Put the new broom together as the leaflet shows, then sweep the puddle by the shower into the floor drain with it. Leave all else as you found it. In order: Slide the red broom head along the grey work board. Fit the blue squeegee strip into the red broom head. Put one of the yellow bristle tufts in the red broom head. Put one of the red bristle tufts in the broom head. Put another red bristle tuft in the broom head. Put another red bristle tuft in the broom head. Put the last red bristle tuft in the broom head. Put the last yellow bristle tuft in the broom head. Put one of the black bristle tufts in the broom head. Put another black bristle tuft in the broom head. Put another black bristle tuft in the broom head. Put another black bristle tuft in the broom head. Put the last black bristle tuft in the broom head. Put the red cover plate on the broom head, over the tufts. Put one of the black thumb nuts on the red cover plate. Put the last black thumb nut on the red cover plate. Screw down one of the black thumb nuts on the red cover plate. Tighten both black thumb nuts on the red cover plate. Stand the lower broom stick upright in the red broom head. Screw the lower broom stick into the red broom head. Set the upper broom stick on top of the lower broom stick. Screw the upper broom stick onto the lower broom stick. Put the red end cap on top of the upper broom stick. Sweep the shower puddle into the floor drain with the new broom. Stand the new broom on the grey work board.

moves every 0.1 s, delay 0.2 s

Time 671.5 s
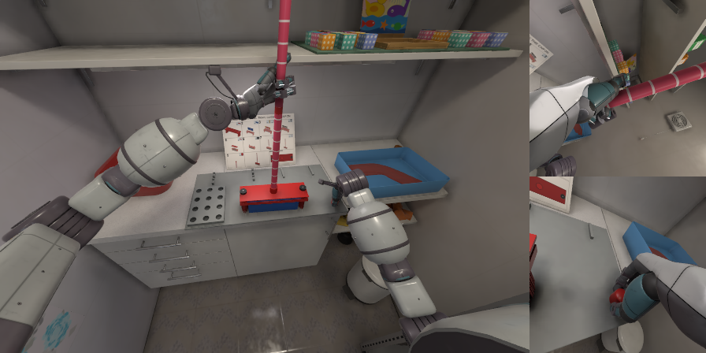C542 R585665387500600500546500589023t521537652i530581654m506579653e605651260 L527534378594476474472492404000t585382598i532457580m508453569e384593305 E492542

Rt502512498i500491498 Le498498500
Rt502511498 Le498498500
Le498499500
Rt502509498i499492498m500498500 Le498499500
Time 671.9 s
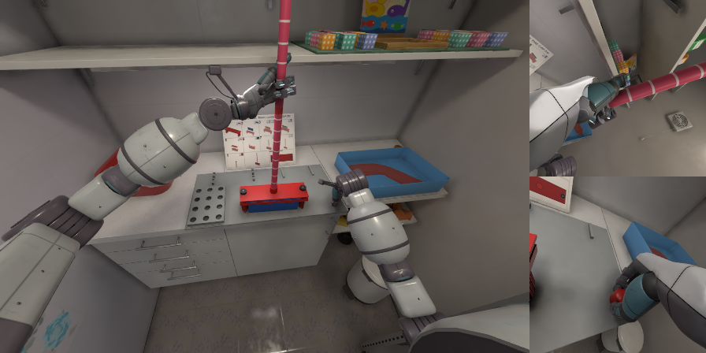C542 R585665387500600500546500589023t521537653i530581654m505579653e605651260 L527535378594477474472492404000t585382598i532457580m508453569e384592305 E492542

Rt502508498i499493498m500499500 Le498499500
R500499502t502507498 Le499499500
Rt502506499i500494499 Le499500499
Ri500495499 Le499499499
